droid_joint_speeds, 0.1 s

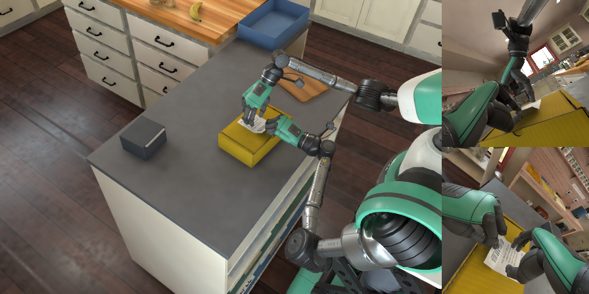R joints 59 24 -37 77 72 -86 -50, 569 -92 959, 6 -3 -100, 15 99 -2, 37, tips 15 21 124, 23 73 125, 6 73 125, -10 40 66, -21 39 60. L joints 36 8 -71 99 -57 -77 86, 518 -84 960, 82 -3 -57, -57 -12 -81, 0, tips 15 -35 123, 18 -43 123, 7 -45 63, -10 -43 56, -22 -42 51. Torso joints 276. Base. Camera 124 715 1871, 39 -52 -76, -81 -59 0

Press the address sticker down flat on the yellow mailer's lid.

[-0.11, 0.01, -0.02, 0.01, -0.03, 0.09, -0.05, 0.61, 0.000, 0.000, 0.000, 0.000, 0.000, 0.000, 0.000, 0.000, 0.000, 0.000, 0.000, 0.000, 0.000, 0.000, 0.000, 0.00, 0.00, 0.00, 0.01, -0.01, -0.01, 0.00, 1.00, 0.000, 0.000, 0.000, 0.000, 0.000, 0.000, 0.000, 0.000, 0.000, 0.000, 0.000, 0.000, 0.000, 0.000, 0.000, 0.000, 0.000, 0.000, 0.00]
